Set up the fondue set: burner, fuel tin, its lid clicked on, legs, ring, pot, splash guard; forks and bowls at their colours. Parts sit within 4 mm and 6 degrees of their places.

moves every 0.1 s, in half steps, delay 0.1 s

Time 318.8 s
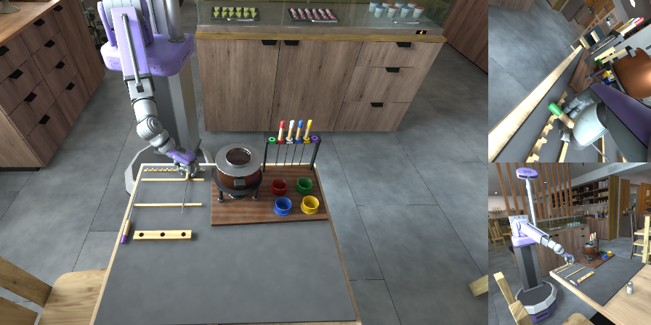C547 R451704425500598480600500499023t515528622i524566623m506567623r491532578l482532570e416644453

Rt500504500i500498500m500497500
Rt500505500i500496500m500495500
Rt500505500
Rt500505500i500496500m500495500
Rt500504500i500496499m500495500
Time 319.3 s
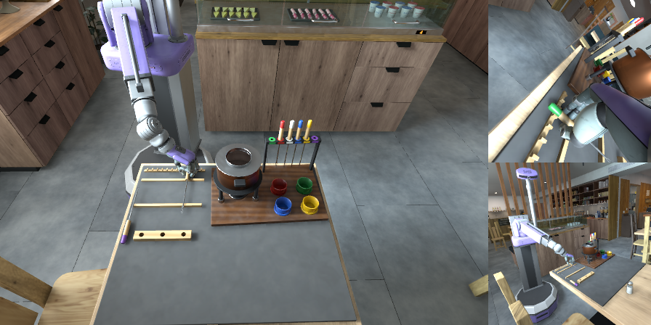C547 R451704425500598480600500499014t515533622i524563623m506562623r491532578l482532570e416644453

Rt500501500i500496499m500495500
Ri500501500m500499499
Rt501509497i499499500m500497498r500499498l501500499
Rt502516494i499496499m500494497r500499496l502499496
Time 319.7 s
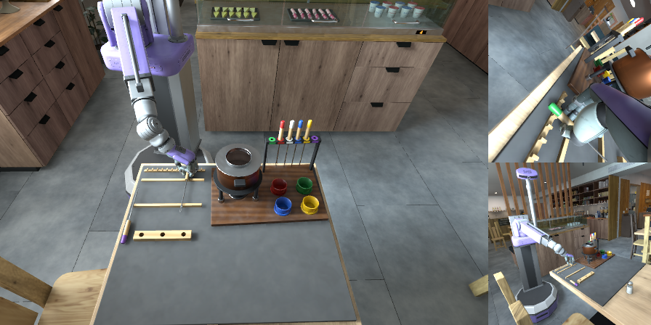C547 R451704425500598480600500499012t515533623i524561622m506560623r491532578l482532570e416644453

Rt502519492i498492498m500491496
Rt502517493r500499496l502499496
Ri499492498m499490496r500499496l502499496
Rr500499496l501499496
